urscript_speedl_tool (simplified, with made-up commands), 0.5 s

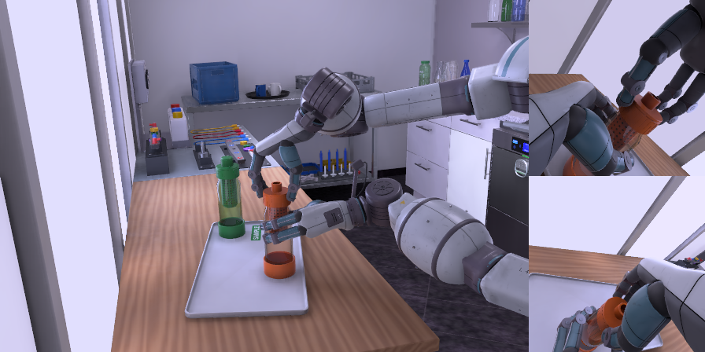R 10 367 1090, -2 100 0, -87 -1 50, 53, tips 24 21 153, 30 95 155, 6 95 154. L 7 451 1093, -78 34 52, 56 3 82, 54, tips 27 -20 153, 30 -93 155, 5 -95 155. Camera 576, -1 29 96, 100 5 0

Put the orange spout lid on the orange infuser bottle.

right: speedl(in_tool([-0.001, 0.002, 0.001, 0.00, 0.01, 0.53]), a=5)
right: rq_move(173)
right: set_thumb([0.000, 0.000, 0.000])
right: set_index([0.000, 0.000, 0.000])
right: set_middle([0.000, 0.000, 0.000])
left: speedl(in_tool([0.000, 0.000, 0.000, 0.00, 0.00, 0.00]), a=5)
left: rq_move(171)
left: set_thumb([0.000, 0.000, 0.000])
left: set_index([0.000, 0.000, 0.000])
left: set_middle([0.000, 0.000, 0.000])
